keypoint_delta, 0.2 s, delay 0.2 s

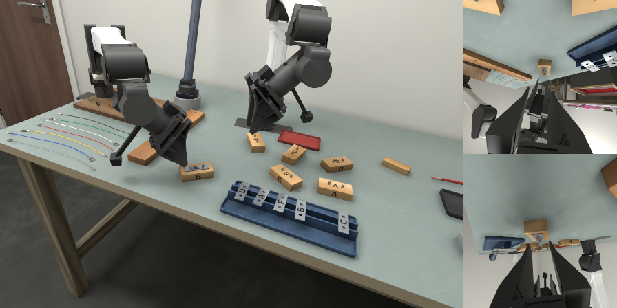R -86 369 539, 72 66 21, -35 8 93, 32. L 79 291 588, -70 71 -11, 15 0 -99, 36. Camera 420, 5 54 84, 100 -9 0

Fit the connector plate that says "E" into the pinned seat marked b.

R466460507497501505501500497 L500500500500500500500500500
